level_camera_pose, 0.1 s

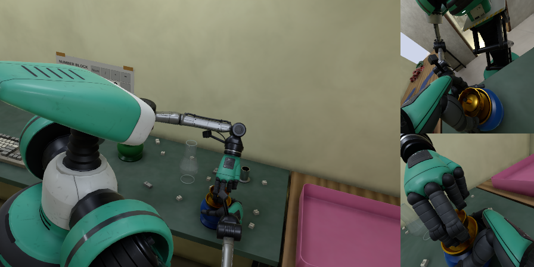R 154 805 916, -46 51 73, 84 0 54, 96, tips 16 -20 118, 22 98 127, 5 101 127, -12 101 123, -28 99 105. L 149 743 913, 2 100 1, 25 -1 97, 62, tips 16 -7 124, 23 -85 125, 6 -83 125, -10 -43 56, -22 -41 51. Base. Camera 868, 5 49 87, 99 -11 0
R539701479454551573584500554096t500500500i500500500m500500500r500500500l500500500 L537686478502600501525499597062t500500500i500500500m500500500r500500500l500500500 B500500500

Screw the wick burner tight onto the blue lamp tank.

R538702479454551572584500554090t499515505i497484502m500492500r500498500 L537686478501600500522500598064t501499500i500498500m500497500
